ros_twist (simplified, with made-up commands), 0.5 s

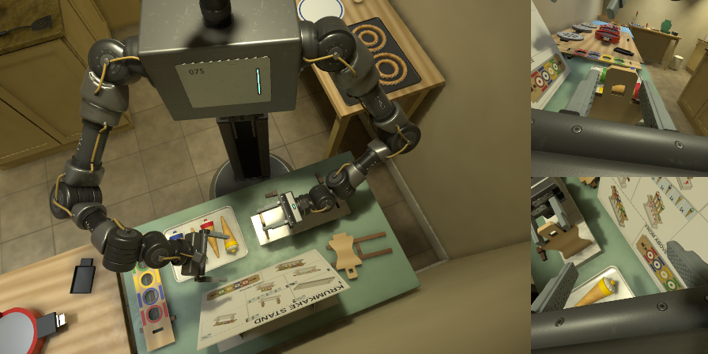R 507 -69 212, 7 70 -71, 100 -9 0, 110. L 386 53 142, 26 -97 0, -97 -26 0, 50. Base. Camera 642 73 1149, -37 0 -93, 8 100 -3

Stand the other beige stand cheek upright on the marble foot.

right_twist: {linear: {x: 0.000, y: 0.000, z: 0.000}, angular: {x: 0.00, y: 0.00, z: 0.00}}
right_gripper: {position: 0.110}
left_twist: {linear: {x: 0.001, y: 0.001, z: 0.001}, angular: {x: 0.00, y: 0.00, z: 0.00}}
left_gripper: {position: 0.050}
cmd_vel: {linear: {x: 0.000, y: 0.000}, angular: {z: 0.000}}
